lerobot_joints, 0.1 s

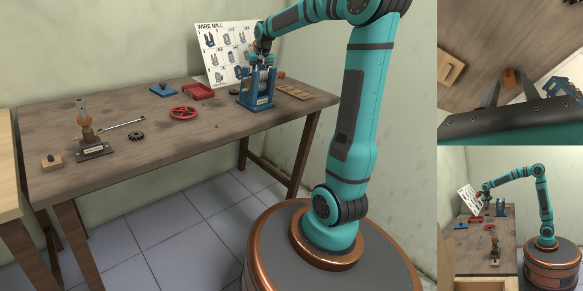R joints -9 7 105 -3 61 20, 723 92 837, 12 -3 -99, 18 98 0, 44. Base. Camera -460 533 1257, 81 -18 -55, -18 -98 4
{"j1.pos": -8.7, "j2.pos": 6.7, "j3.pos": 105.3, "j4.pos": -2.8, "j5.pos": 61.2, "j6.pos": 20.5, "grip.pos": 40, "forward.pos": 0.0, "left.pos": 0.0, "turn_left.pos": 0.0}

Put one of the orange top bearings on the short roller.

{"j1.pos": -8.6, "j2.pos": 6.7, "j3.pos": 105.4, "j4.pos": -2.3, "j5.pos": 61.0, "j6.pos": 20.2, "grip.pos": 4, "forward.pos": 0.0, "left.pos": 0.0, "turn_left.pos": 0.0}
